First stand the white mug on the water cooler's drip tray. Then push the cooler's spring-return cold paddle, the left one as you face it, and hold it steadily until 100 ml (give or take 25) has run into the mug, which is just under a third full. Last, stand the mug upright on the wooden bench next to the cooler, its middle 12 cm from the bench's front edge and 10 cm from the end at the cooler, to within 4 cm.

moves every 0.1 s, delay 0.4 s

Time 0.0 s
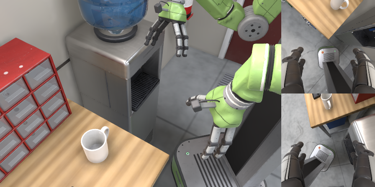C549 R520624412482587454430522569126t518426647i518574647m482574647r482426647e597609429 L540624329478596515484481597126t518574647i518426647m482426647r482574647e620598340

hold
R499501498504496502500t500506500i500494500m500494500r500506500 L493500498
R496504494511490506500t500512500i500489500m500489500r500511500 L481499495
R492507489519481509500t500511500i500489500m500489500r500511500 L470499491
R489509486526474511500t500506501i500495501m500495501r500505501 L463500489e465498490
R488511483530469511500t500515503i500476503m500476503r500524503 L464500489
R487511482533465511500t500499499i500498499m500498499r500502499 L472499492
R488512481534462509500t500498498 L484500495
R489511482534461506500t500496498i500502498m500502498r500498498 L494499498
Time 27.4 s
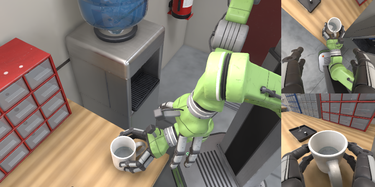C549 R486670333409537483481500598072t518456646i518544646m482546647r482455646e571607404 L521624323478596515484481597126t518574647i518426647m482426647r482574647e602597334

Rm500500499
R504499501t500497500i500503500m500502499r500497500
R513498503t500492501i500509500m500508500r500491501
R524496505t500491500i500509500m500509500r500491500
R535493507t500494500r500493500
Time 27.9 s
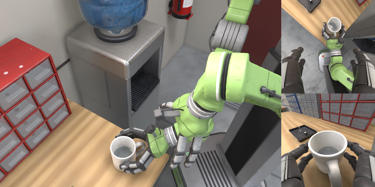C549 R486670333409537483481500598085t518449646i518550646m482552647r482450646e571607404 L521624323478596515484481597126t518574647i518426647m482426647r482574647e602597334

R542489509m500503500
R544485509
R539483507
R529486506
R519490504
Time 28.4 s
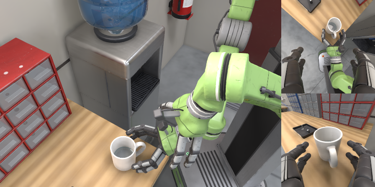C549 R498668335409537482481500598102t518441646i518559647m482559646r482441647e575608409 L521624323478596515484481597126t518574647i518426647m482426647r482574647e602597334

R509495502
hold
hold
hold
hold
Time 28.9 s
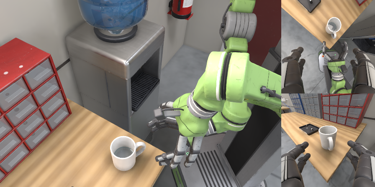C549 R513662339409537482481500598103t518440646i518560646m482560647r482440647e581607419 L521624323478596515484481597126t518574647i518426647m482426647r482574647e602597334

hold
hold
hold
hold
hold
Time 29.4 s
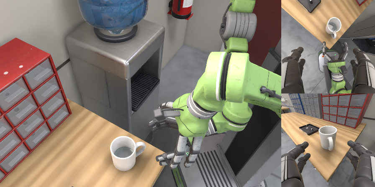C549 R513662339409537483481500598103t518440646i518560646m482560647r482440647e581607419 L521624323478596515484481597126t518574647i518426647m482426647r482574647e602597334

hold
hold
hold
hold
hold
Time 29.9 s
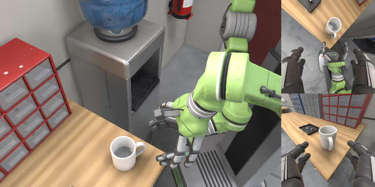C549 R513662339409537483481500598103t518440646i518560646m482560647r482440647e581607419 L521624323478596515484481597126t518574647i518426647m482426647r482574647e602597334

hold
hold
hold
hold
hold
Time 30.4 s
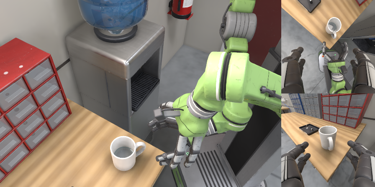C549 R513662339409537483481500598103t518440646i518560646m482560647r482440647e581607419 L521624323478596515484481597126t518574647i518426647m482426647r482574647e602597334

done
